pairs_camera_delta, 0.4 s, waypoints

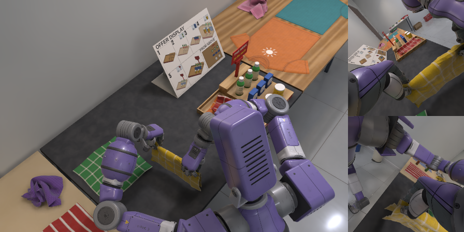R 78 223 1263, 3 64 76, -66 59 -47, 0, tips 15 34 124, 20 46 124, 4 44 124, -13 47 122. L -72 123 1352, 3 64 77, -66 59 -46, 0, tips 16 -40 123, 23 -53 125, 4 -52 125, -13 -47 122. Base. Camera 1256, -3 -64 -77

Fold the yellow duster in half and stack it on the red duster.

R: position x=+0 y=+0 z=+0 grip=+1 thumb thumb_x=+3 thumb_y=+21 thumb_z=-8 index index_x=-1 index_y=-12 index_z=-6 middle middle_x=+0 middle_y=-3 middle_z=-2 ring ring_x=+0 ring_y=+0 ring_z=+0 | L: position x=+0 y=+0 z=+0 thumb thumb_x=+1 thumb_y=-20 thumb_z=-8 index index_x=-3 index_y=+14 index_z=-6 middle middle_x=+0 middle_y=+5 middle_z=-2 ring ring_x=+0 ring_y=-1 ring_z=+0 | base forward=+2 left=-5 turn_left=+0.0
